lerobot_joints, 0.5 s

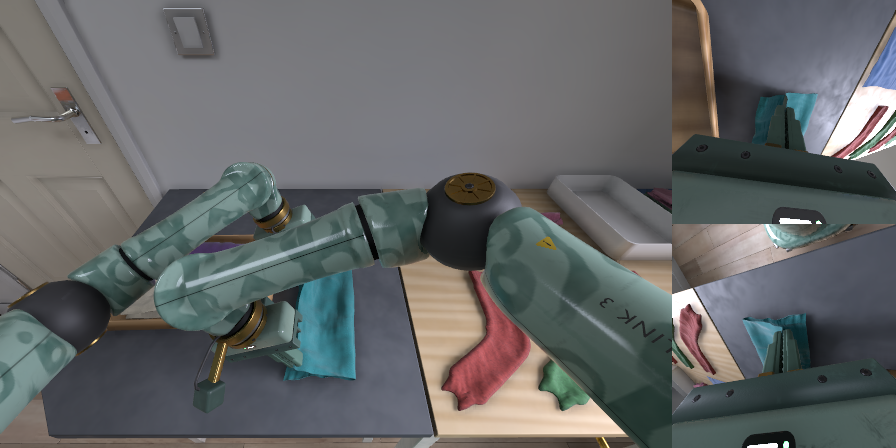R joints 102 -17 -107 84 135 -119 139, 370 68 54, 1 -40 -92, -1 92 -40, 2. L joints 71 21 -57 80 104 -101 -102, 581 58 53, 3 -42 -91, -1 -91 42, 2. Torso joints 239. Base. Head 0 42. Camera 193 0 499, 74 0 -67, 0 -100 0
{"right_j1.pos": 102.0, "right_j2.pos": -16.6, "right_j3.pos": -106.9, "right_j4.pos": 83.8, "right_j5.pos": 135.4, "right_j6.pos": -119.1, "right_j7.pos": 139.4, "right_grip.pos": 1, "left_j1.pos": 70.8, "left_j2.pos": 21.4, "left_j3.pos": -56.7, "left_j4.pos": 80.2, "left_j5.pos": 103.6, "left_j6.pos": -100.6, "left_j7.pos": -101.8, "left_grip.pos": 2, "t1.pos": 238.8, "forward.pos": 0.0, "left.pos": 0.0, "turn_left.pos": 0.0, "pan.pos": -0.1, "tilt.pos": 42.0}

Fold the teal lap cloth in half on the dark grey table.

{"right_j1.pos": 100.8, "right_j2.pos": -20.2, "right_j3.pos": -108.9, "right_j4.pos": 78.9, "right_j5.pos": 136.6, "right_j6.pos": -120.3, "right_j7.pos": 138.6, "right_grip.pos": 0, "left_j1.pos": 68.5, "left_j2.pos": 22.9, "left_j3.pos": -54.9, "left_j4.pos": 79.9, "left_j5.pos": 104.5, "left_j6.pos": -98.9, "left_j7.pos": -105.8, "left_grip.pos": 0, "t1.pos": 238.8, "forward.pos": 0.0, "left.pos": 0.1, "turn_left.pos": 0.0, "pan.pos": -0.1, "tilt.pos": 42.0}
